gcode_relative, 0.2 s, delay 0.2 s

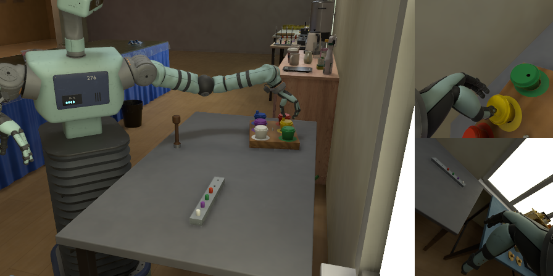R 510 -241 214, 0 0 -100, 82 57 0, 81, tips 13 -10 103, 18 89 104, 3 90 105. L 280 819 106, -1 0 -100, -67 -75 1, 27, tips 12 -21 103, 20 -60 106, 5 -60 106. Base. Camera 1475 -204 575, -83 43 -35, 46 89 0

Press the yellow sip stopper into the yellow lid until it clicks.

T2 G91 G1 X0.4 Y0.7 Z-3.2 A0.0 B0.0 C0.0 S32.5
T2 M100 (thumb) 1.1 1.2 1.2
